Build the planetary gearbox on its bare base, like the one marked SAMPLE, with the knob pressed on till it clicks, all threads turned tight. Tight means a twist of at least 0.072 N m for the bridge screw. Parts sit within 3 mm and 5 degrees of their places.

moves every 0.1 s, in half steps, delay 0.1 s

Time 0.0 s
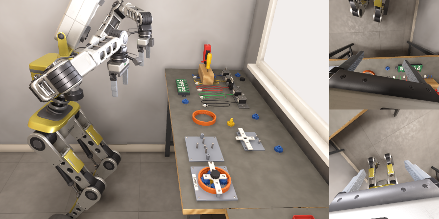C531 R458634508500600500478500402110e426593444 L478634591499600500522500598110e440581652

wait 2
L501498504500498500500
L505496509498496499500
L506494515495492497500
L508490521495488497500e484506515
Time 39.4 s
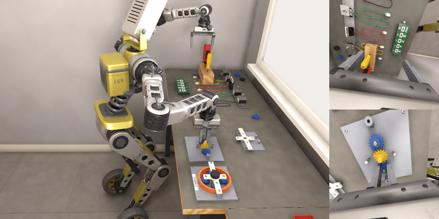C531 R551692500500600500400500498017e497631452 L559633652500600500400500499110e492594677

R500480500 L432488482
R502458499 L414488477
R510444499500496500500 L403490474
R523442500500488500500 L399492473e436490531
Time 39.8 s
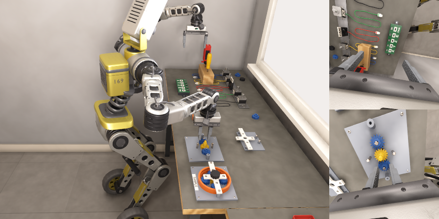C531 R551686500500600500400500498030e498631452 L542630648500600500400500499110e481593684

R548452501500478500500 L399492473e437490526
R568462499500470500500 L399494473e442494523
R579472498498464501500 L403502474e446500522
R581476500498462501500 L412508475e453502518
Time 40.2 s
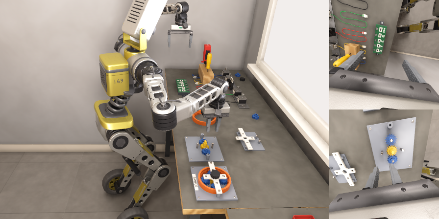C531 R563675500500600501402500479030e510630454 L520629641501600500400501499110e467591690

R579480500500464500500 L437514483
R579484498499464498500 L464518490
R580486498499464498500 L484512496
R580488498500464500500
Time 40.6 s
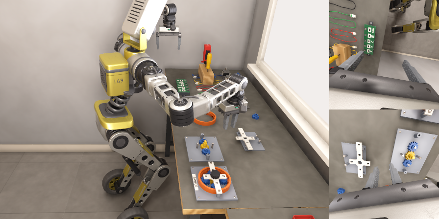C531 R581671500500600500412500452030e525628460 L508632638500600500400500499110e462593692

R579490498500464500500
R579490498499464498500
R577494499499464498500
R570500499499468498500e546488539
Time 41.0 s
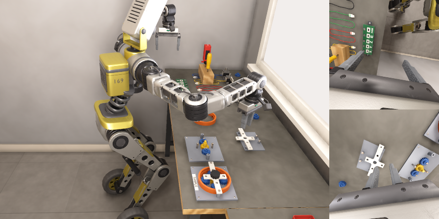C531 R599669500500600501429500430030e537626468 L508632638500600500400500499110e462593692

R552508500499476498500
R533512499499484498500
R516510498
hold
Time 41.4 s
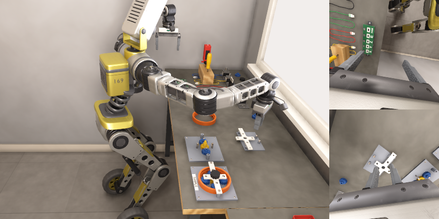C531 R609671499500600500441500419030e543625473 L508632638500600500400500499110e462593692

hold
hold
B499500501
B492500509
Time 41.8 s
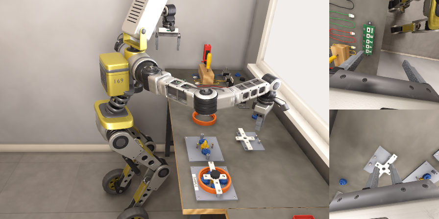C531 R609671499500600500441500419030e543625473 L508632638500600500400500499110e462593692

B479500523
R497498503 L496500499 B464499538
B452498550
R498498501 B445497558
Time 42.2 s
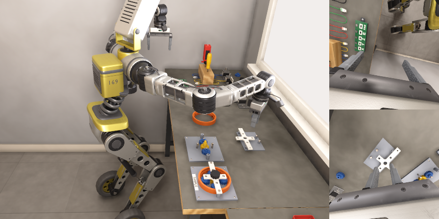C531 R603671510500600500450500413030e540625476 L488632637500600500401500488110e437593685

B443497561
R500500500500498500500 B445497559
L500500500 B452497552
R502502499500500500500 B462498541
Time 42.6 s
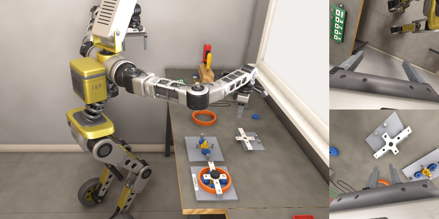C531 R590670526500600500467500406030e535625481 L454632629500600500404500470110e395593668

B475499527
R502502499 B490500512
R501502498 L504500501 B504500507
B517500513
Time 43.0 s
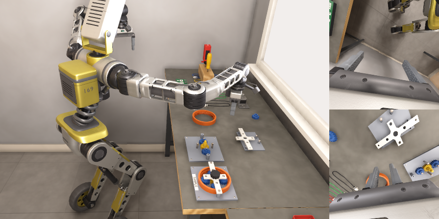C531 R587671530500600500472500404030e534625483 L445632627500600500406500465110e384593662

B527500524
R502500506 L501502504 B537501535
B545502544
R501500504 B553503551
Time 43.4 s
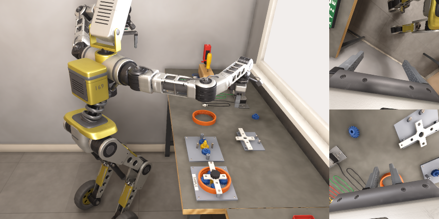C531 R599671559500600500482500402030e551625506 L448632640500600500410500456110e384593669

B558503556
R501500502 B562503559
L498500501 B564504561
B563504561
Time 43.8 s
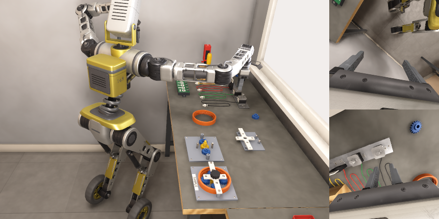C531 R613671612500600500500500400030e575625551 L449632664500600500420500440110e381593681

R499500502 B560504558
B556503554
R499500498 B550502548
B542501540
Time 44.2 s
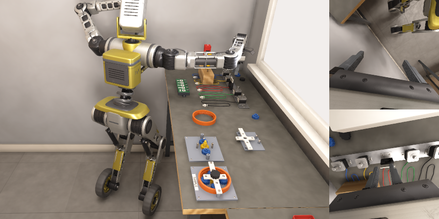C531 R616671663500600500517500401030e589625596 L446632687500600500431500428110e376593691

B532501531
R501498496 B522501521
B511500511
R501498496 L501500498
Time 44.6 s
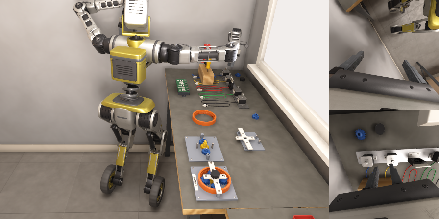C531 R615671684500600500524500403030e593625615 L444632696500600500436500423110e373593695

hold
hold
L501500502
hold
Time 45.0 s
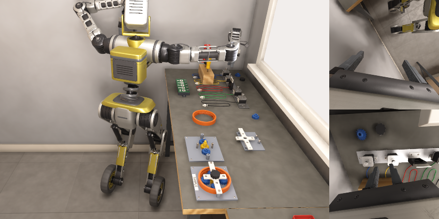C531 R615671683500600500524500403030e593625615 L444632695500600500436500423110e374593695

hold
R502500501499500498500
R514500513503502489500
R528502525507502479500
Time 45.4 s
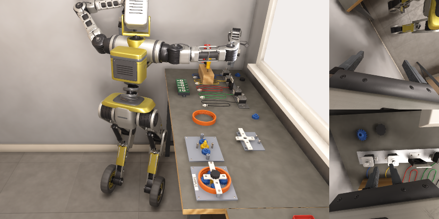C531 R616671684504600501523500403030e593625615 L444632695500600500436500423110e374593695

R543506540505504474500
R555510553505506474500
R561512561505508474500
R563516561504508472500
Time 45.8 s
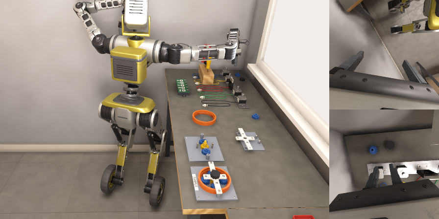C531 R628672695523597504519500402030e591625625 L444632695500600500436500423110e374593695

R558522556506506471500
R549526548505504474500
R532528530504504484500
R515526515
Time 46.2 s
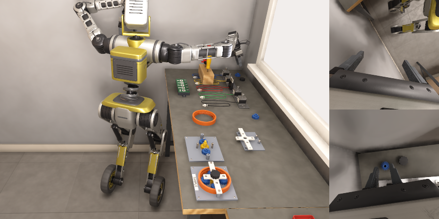C531 R638678705540592506515500401030e589627635 L444632695500600500436500423110e374593695

R505516505
hold
hold
hold
R498518494
